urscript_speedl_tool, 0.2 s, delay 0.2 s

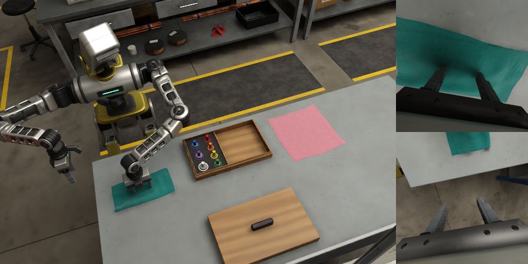R -614 1078 663, 6 99 -16, 34 -17 -93, 63. L -347 1217 662, 0 100 1, 94 -1 34, 65. Base. Camera 1238, -6 78 62, 100 8 0

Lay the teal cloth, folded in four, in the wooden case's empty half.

speedl(in_tool([0.000, 0.000, 0.000, 0.00, 0.00, 0.00]), a=5) # right
rq_move(108) # right
speedl(in_tool([0.001, -0.001, 0.009, 0.00, 0.00, 0.00]), a=5) # left
rq_move(105) # left
set_base([0.000, 0.000, 0.00])
